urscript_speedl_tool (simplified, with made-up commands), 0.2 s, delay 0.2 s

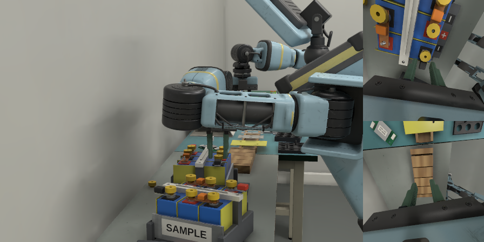R 224 311 1881, 0 100 -1, 100 0 -5, 32. L 99 367 1422, 0 100 0, 99 0 -16, 32. Base. Camera 511, 0 18 98, 100 2 0

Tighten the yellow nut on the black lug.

right: speedl(in_tool([0.000, 0.000, 0.000, 0.00, 0.00, 0.00]), a=5)
right: rq_move(180)
left: speedl(in_tool([0.030, 0.002, 0.000, 0.00, 0.00, 0.00]), a=5)
left: rq_move(181)
set_base([0.000, 0.000, 0.00])
